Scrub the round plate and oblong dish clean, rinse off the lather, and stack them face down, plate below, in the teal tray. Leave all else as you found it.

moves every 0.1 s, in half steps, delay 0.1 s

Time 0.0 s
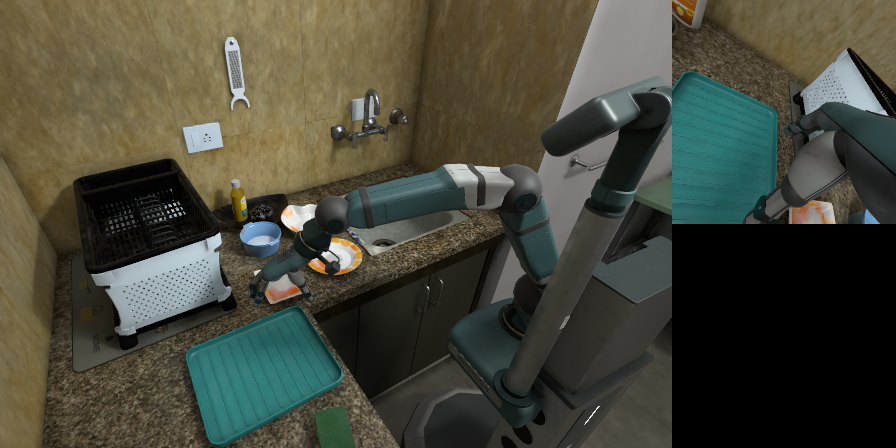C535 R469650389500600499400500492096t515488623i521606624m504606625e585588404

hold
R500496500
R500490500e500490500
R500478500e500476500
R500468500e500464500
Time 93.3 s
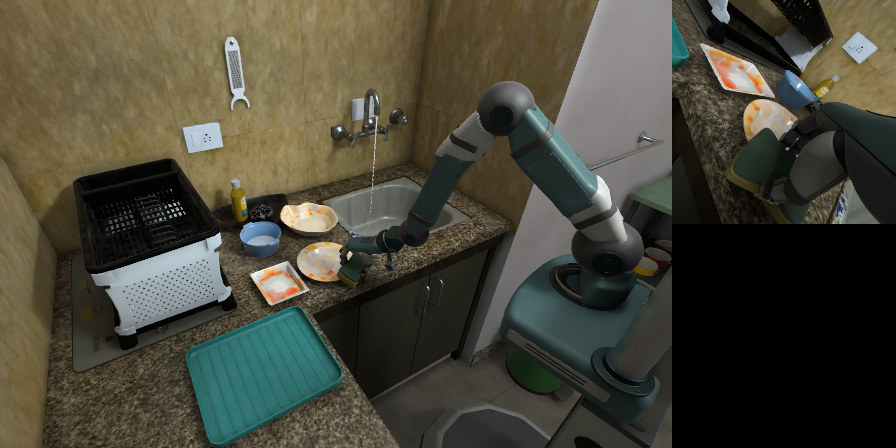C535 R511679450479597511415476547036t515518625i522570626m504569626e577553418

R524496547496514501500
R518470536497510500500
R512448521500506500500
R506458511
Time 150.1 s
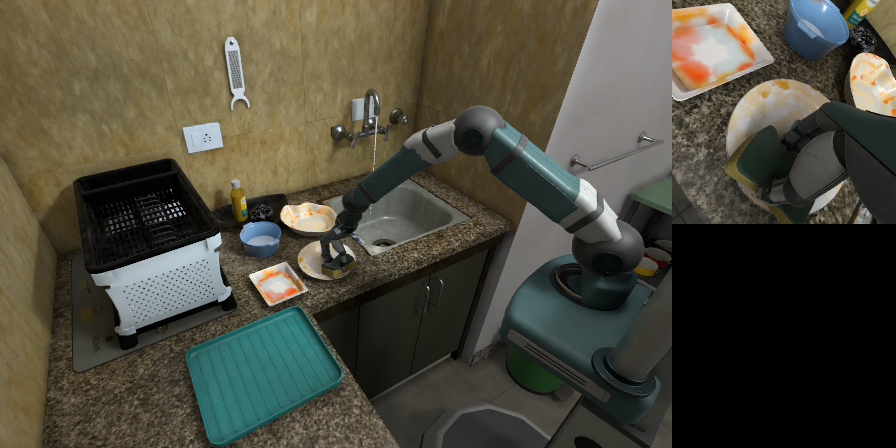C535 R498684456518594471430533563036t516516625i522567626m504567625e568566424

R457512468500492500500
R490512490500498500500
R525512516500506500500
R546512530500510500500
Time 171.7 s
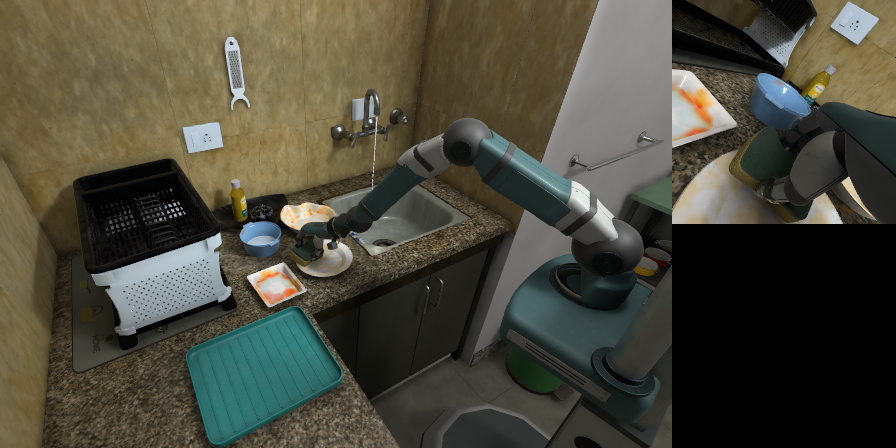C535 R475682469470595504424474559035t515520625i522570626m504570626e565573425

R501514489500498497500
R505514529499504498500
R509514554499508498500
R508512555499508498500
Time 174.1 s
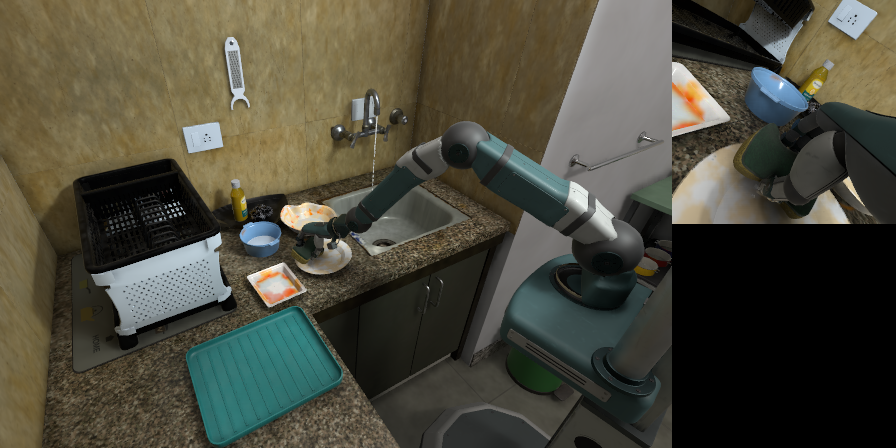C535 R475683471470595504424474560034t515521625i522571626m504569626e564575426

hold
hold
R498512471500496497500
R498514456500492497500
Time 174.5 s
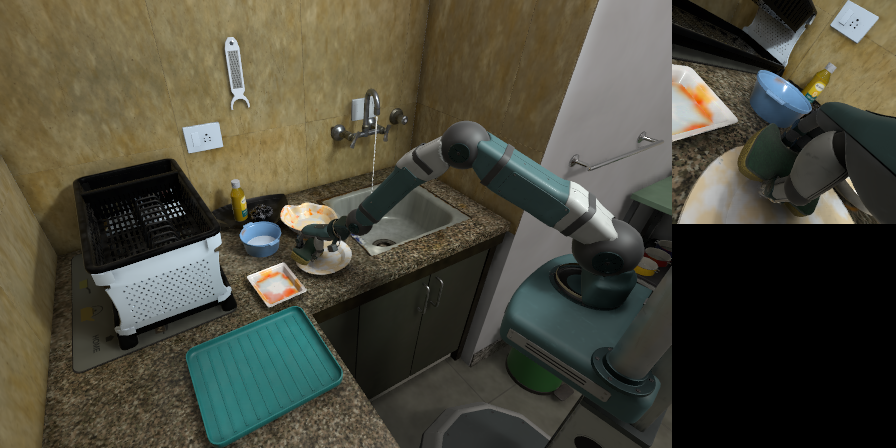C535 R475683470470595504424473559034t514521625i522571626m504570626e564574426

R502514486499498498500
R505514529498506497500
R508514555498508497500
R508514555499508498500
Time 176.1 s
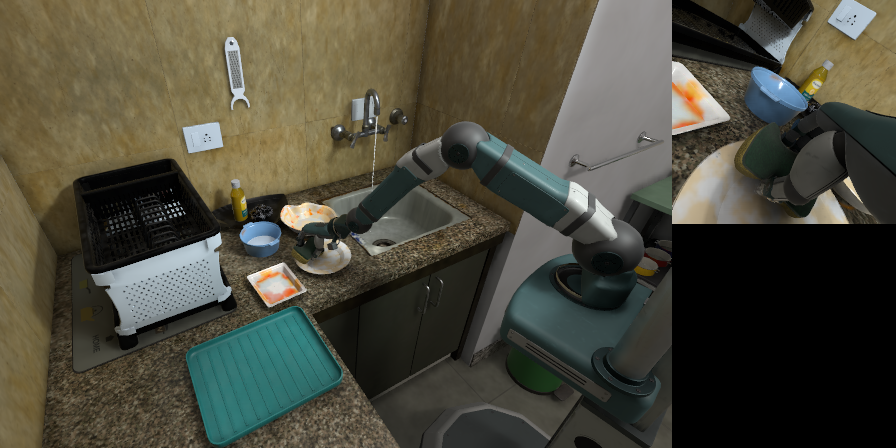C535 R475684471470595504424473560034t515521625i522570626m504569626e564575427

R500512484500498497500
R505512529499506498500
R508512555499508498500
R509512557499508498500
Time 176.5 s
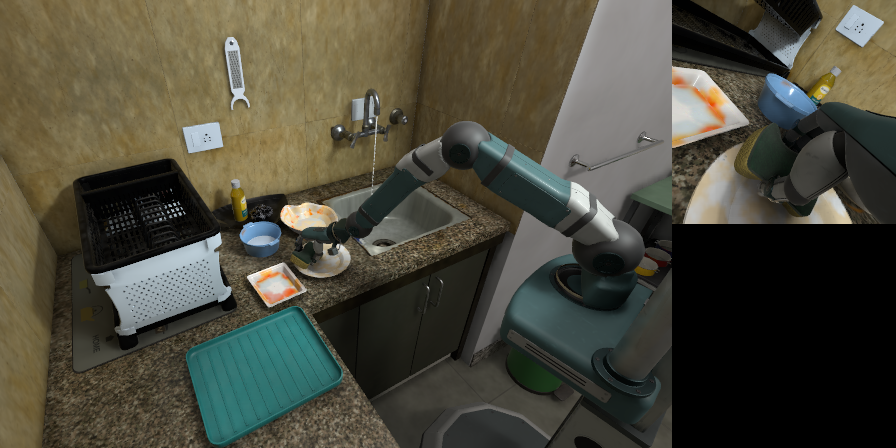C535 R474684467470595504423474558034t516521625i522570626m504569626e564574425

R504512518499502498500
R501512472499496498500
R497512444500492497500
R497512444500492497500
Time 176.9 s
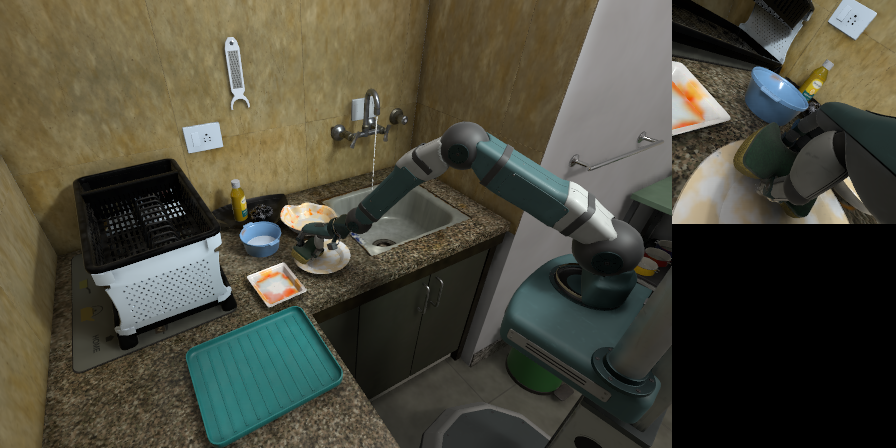C535 R475684471470595504424474560033t515521625i522570626m504569626e564575426

R500512484499498498500
R505512529499504498500
R508512555499508498500
R507512558499508498500
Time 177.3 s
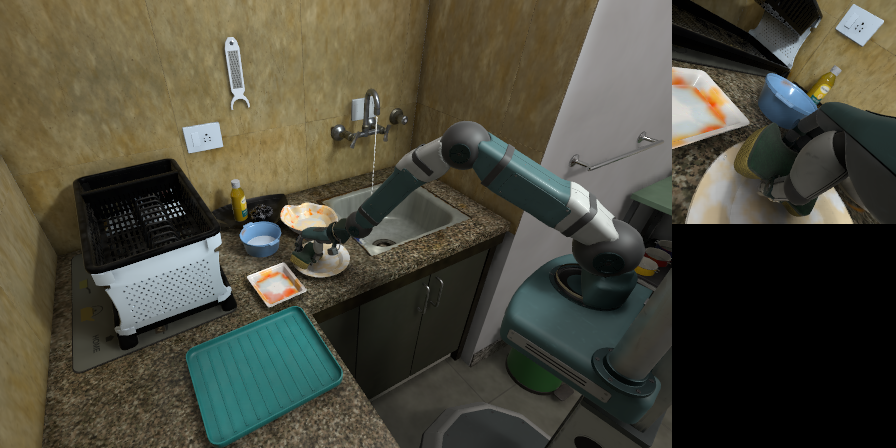C535 R474684467470595504423474558034t516521625i522570626m504570626e564574425

R504512518499502498500
R500504474502496499500
R499464470
R500426484499498498500
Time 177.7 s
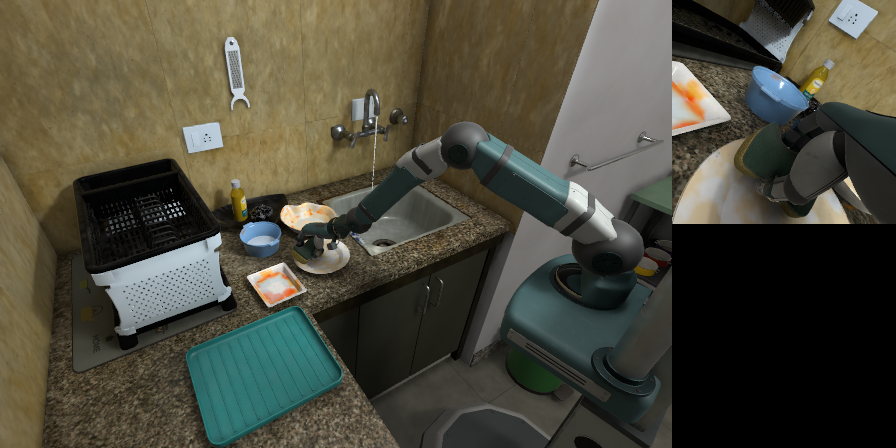C535 R475684471470595504424474560034t516521625i522570626m504569626e564575426

R502436499
R503474500
R500498500
hold
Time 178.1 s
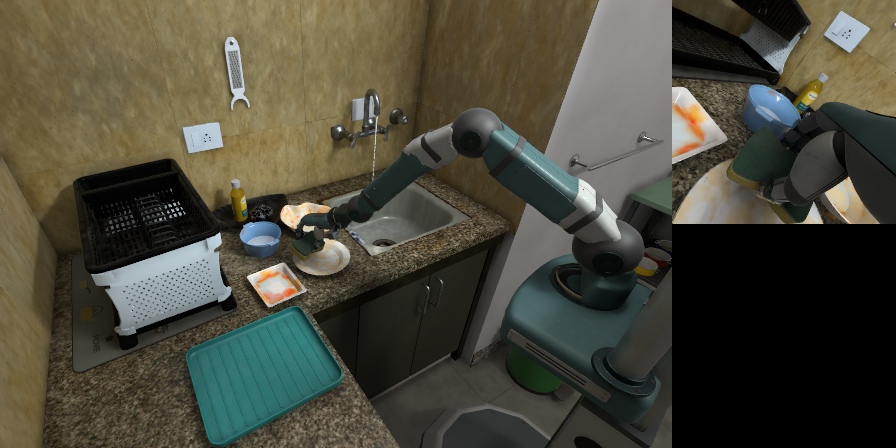C535 R475673469471596503423475559036t515519625i522570626m504569626e568567424

hold
hold
hold
hold
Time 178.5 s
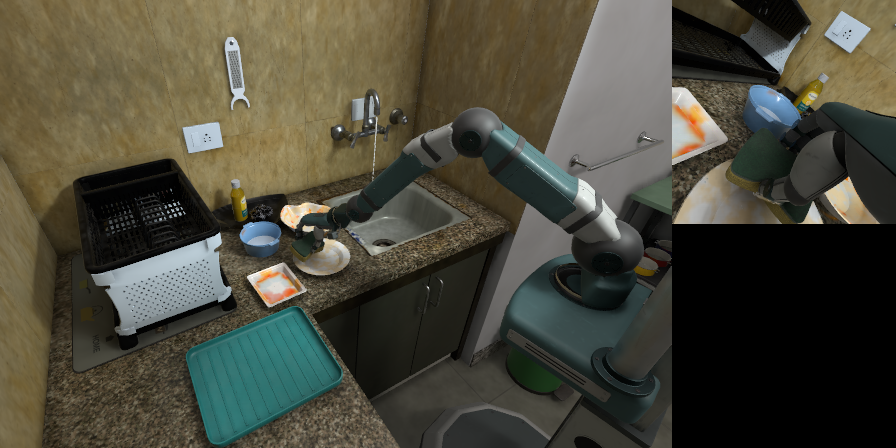C535 R475673469471596503423475559036t515519625i522570626m504569626e568567424

R490480485502494496500
R478464469501490492500
R466470450500486487500
R459488438500482484500
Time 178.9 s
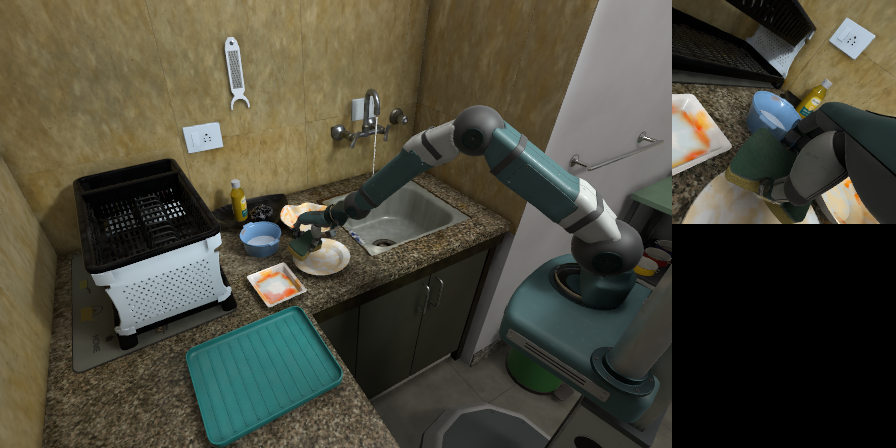C535 R473669466474596503421477556036t515519625i522570626m504569626e568565422

R455498433501480482500
R454498429501478482500
R456498428501478482500
R454498429502478483500
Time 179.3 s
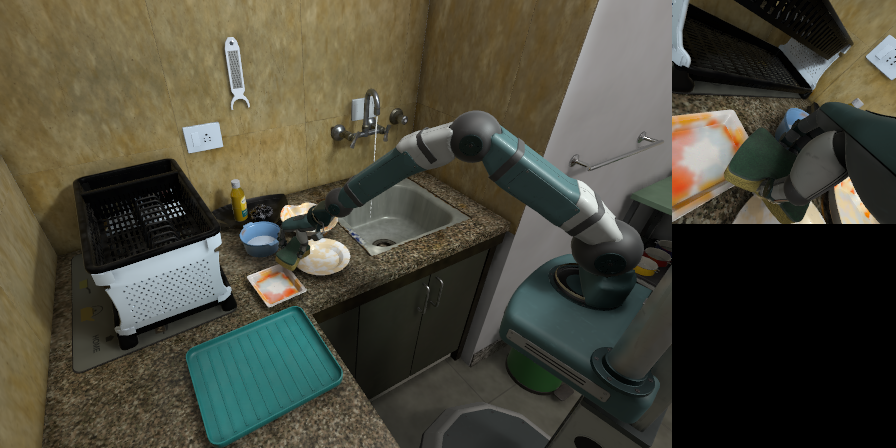C535 R464668452486599500411487544036t515519625i522570626m504569626e564567416

R453500428502478483500
R457500432500480484500
R474500457500488490500
hold
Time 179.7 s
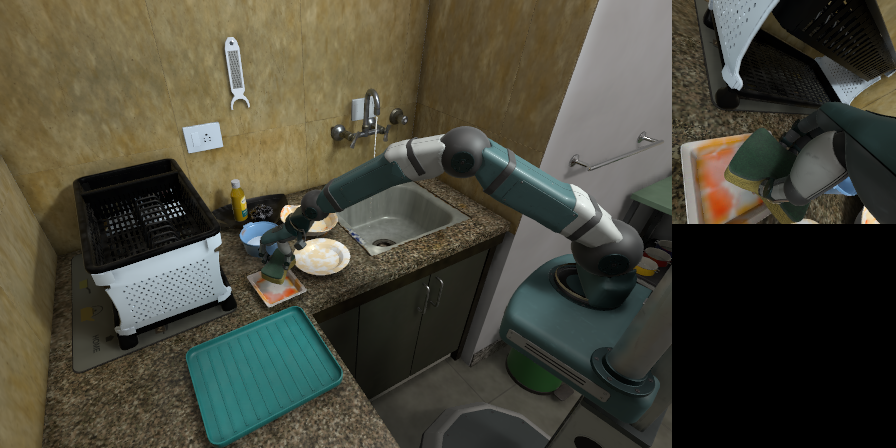C535 R455668438499600500404499529036t515519625i522570626m504569626e559573411

R500498497
hold
R499500498
hold
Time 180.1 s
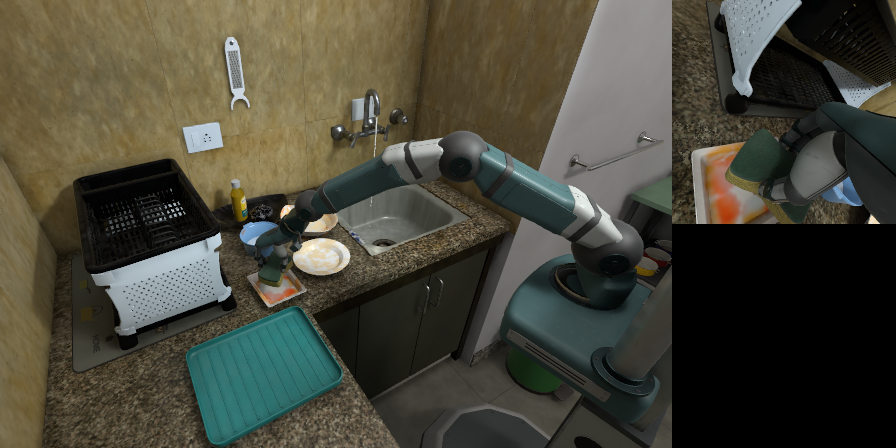C535 R454668436500600500404500528036t515519625i522570626m504569626e558574410

hold
R509526495491510495500
R517552489483518488500
R514560492487514490500
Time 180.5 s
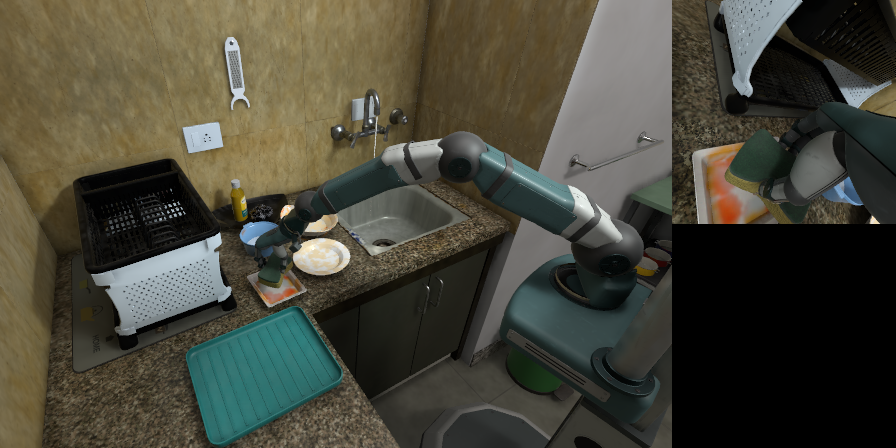C535 R455669435501600498405502530036t515519625i522570626m504569626e557575410

R506552498495506497500
R504548499
R500544503
R484530518500502500500
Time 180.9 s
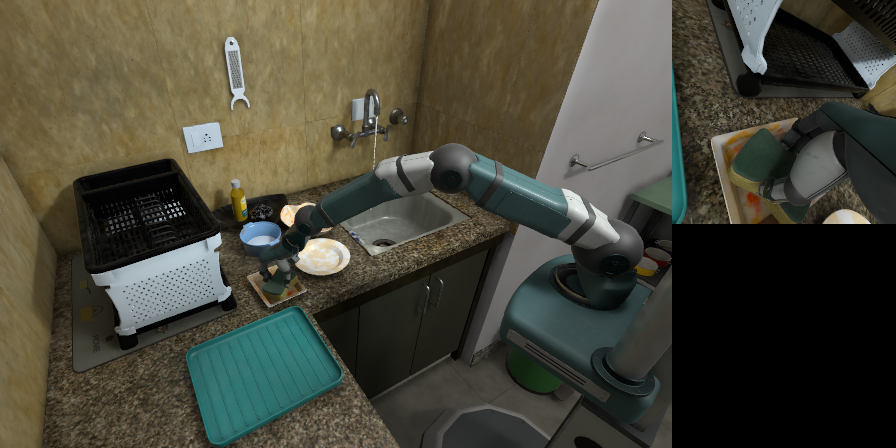C535 R457681434506599491407508536036t515519625i522570626m504569626e555581411

R468514528
R459508512500498500500
R461506493
R490504497
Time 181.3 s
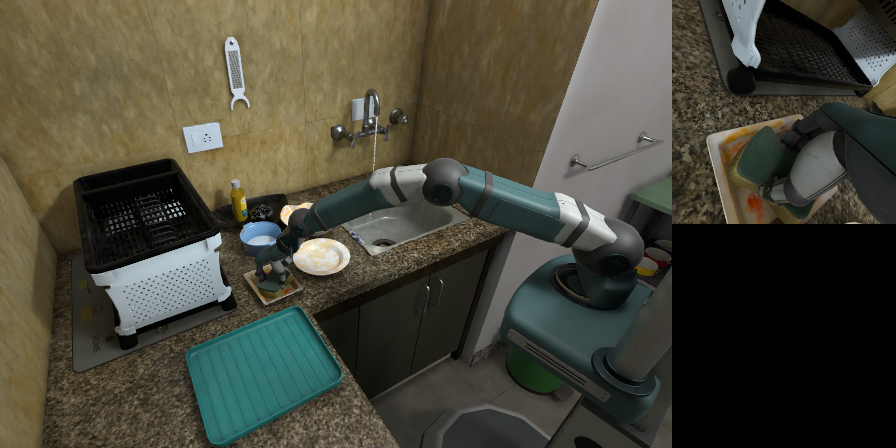C535 R452684437506599491407509537036t515518625i522569626m504569626e552590412

R524504517500504500500
R544506529500506500500
R542504528500506500500
R513504507500500500500
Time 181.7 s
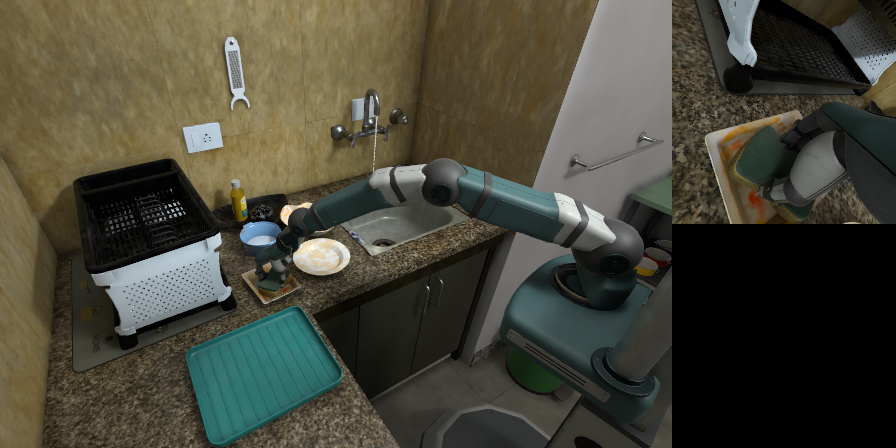C535 R454684439506599491408509538036t515518625i522570626m504569626e553588413

R478504485500496500500
R458506472500494500500
R459506474500494500500
R491504492500498500500
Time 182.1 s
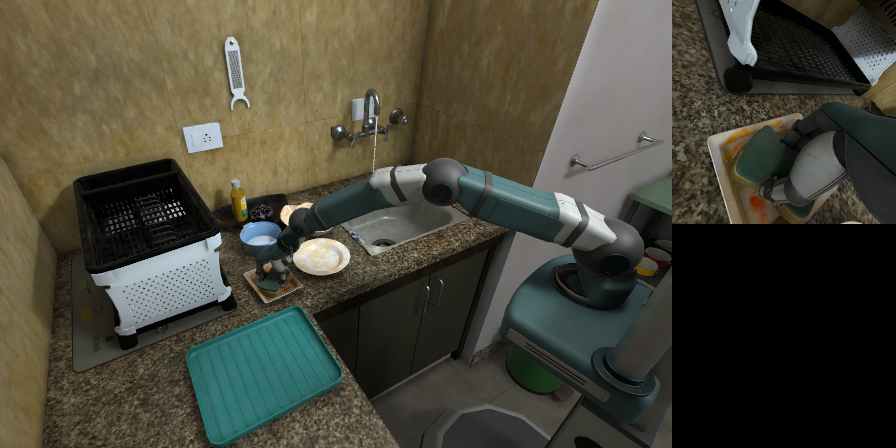C535 R452684438506599491407508537036t514518625i522569626m504569626e552590412

R525504516500504500500
R544504529500506500500
R542504528500506500500
R513504507500502500500
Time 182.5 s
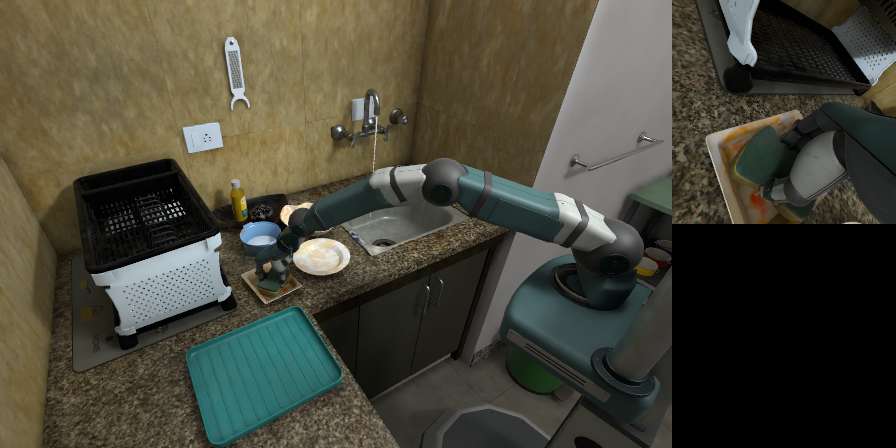C535 R454684439505599491408508538036t515518625i522570626m504569626e553588413

R478504485499496498500
R458506472500492497500
R459506474
R491504492
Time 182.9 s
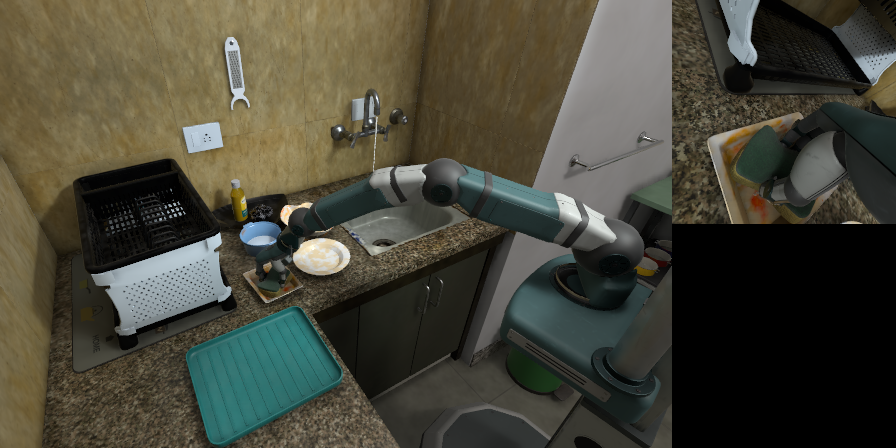C535 R451684438506599491407509537035t514518625i522569626m504569626e552591412

R525504516501504502500
R544504529500506500500
R542504528500506500500
R512504506500502500500
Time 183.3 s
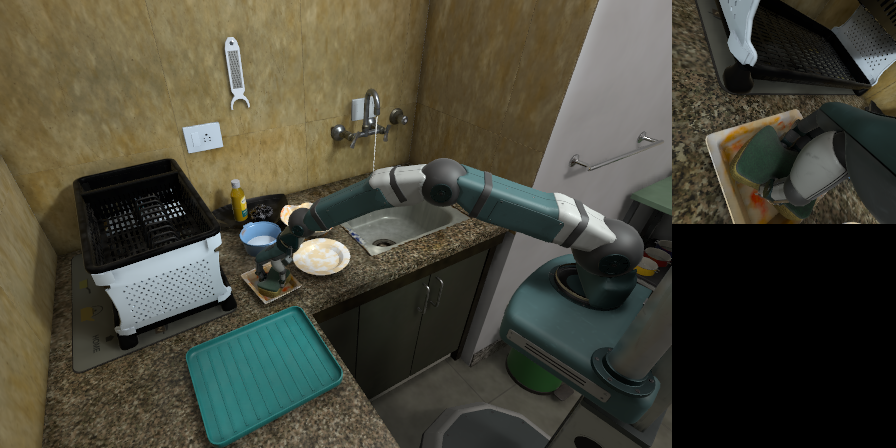C535 R454684439506599491408509538036t515519625i522570626m504569626e553588413

R478504485500496500500
R458506472500494500500
R459506474500494500500
R492504493500498500500
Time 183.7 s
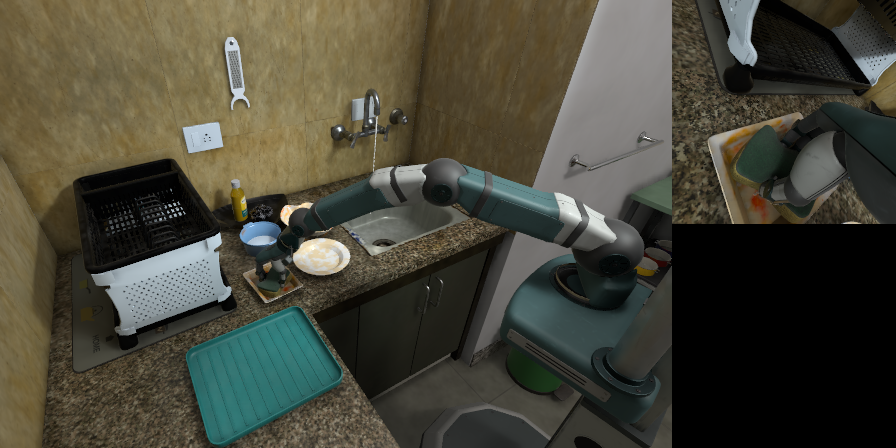C535 R451684438506599491407508537035t514518625i522569626m504569626e552590412

R525504516500502500500
R545504528500506500500
R542504528500506500500
R511504507499502498500
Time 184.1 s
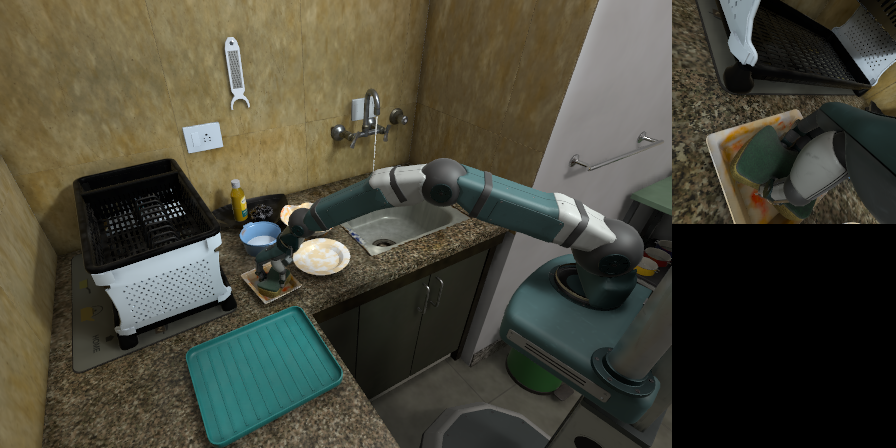C535 R454684439505600492408508538036t515519625i522570626m504569626e553588413

R480504488499496498500
R478506485
R491504492500498500500
hold
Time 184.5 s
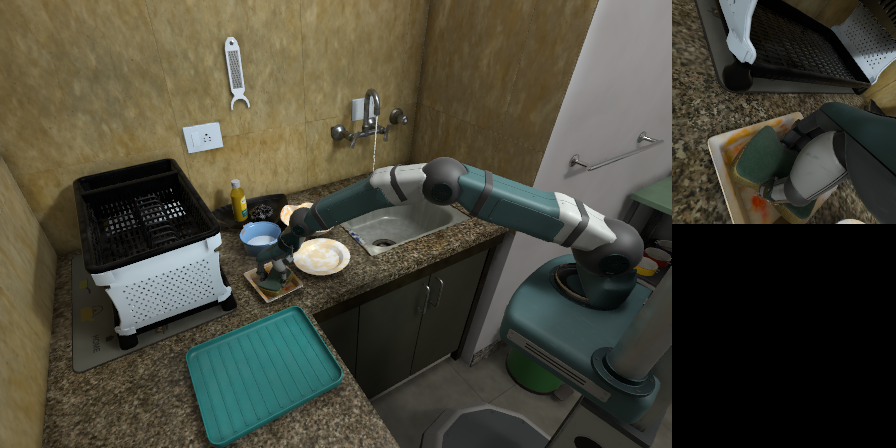C535 R453684439506599491408509538035t514518625i522569626m504569626e553589413

R499504498
hold
R492506493500498500500
R474508483500496500500
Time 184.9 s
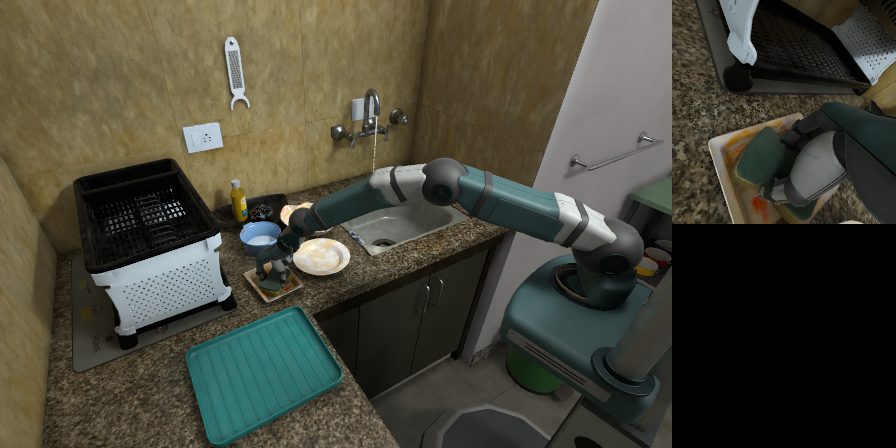C535 R453684439506599491408509537035t514518625i522569626m504569626e553589413

R474510483
R504510502500500500500
R535508521500504500500
R548508531500506500500
